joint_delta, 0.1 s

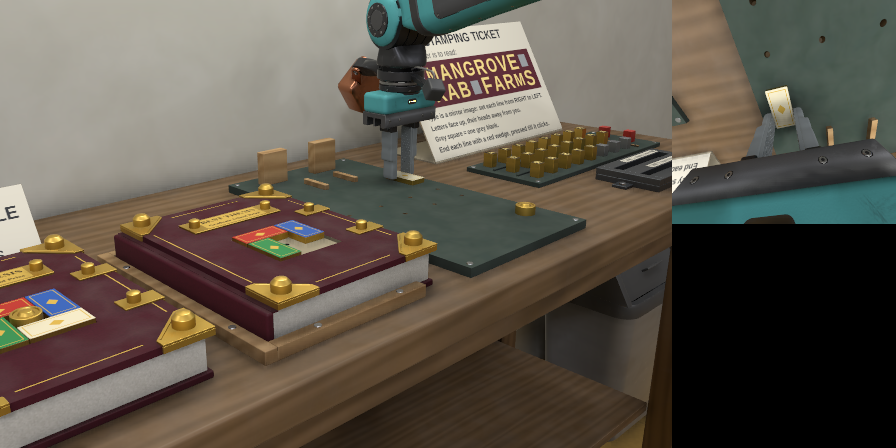R joints 11 19 87 0 73 -9, 825 -146 17, 0 0 -100, 3 100 0, 27. Base. Camera 78 704 315, 68 -65 -32, -69 -72 -1

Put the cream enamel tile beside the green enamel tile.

R500500494500507500495 B500500500
